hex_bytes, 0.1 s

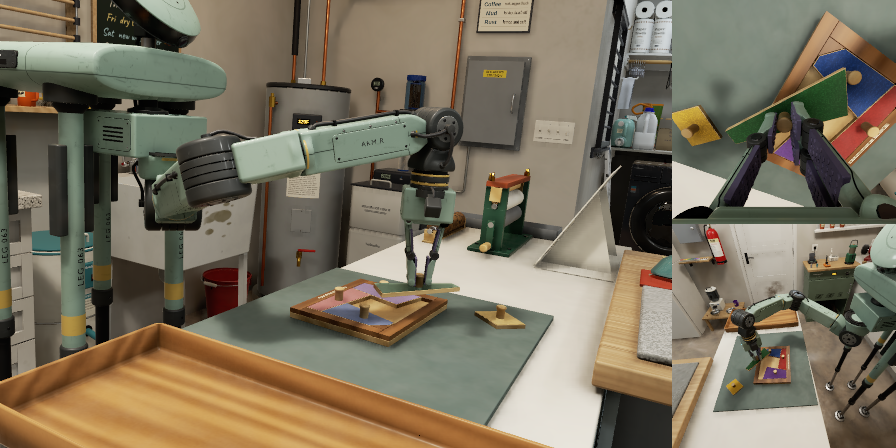R 162 258 945, 0 100 0, -100 0 5, 15. Base. Camera 360, 1 19 98, 100 -7 0

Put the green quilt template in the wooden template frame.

7B081D81F801806655FFF800800800
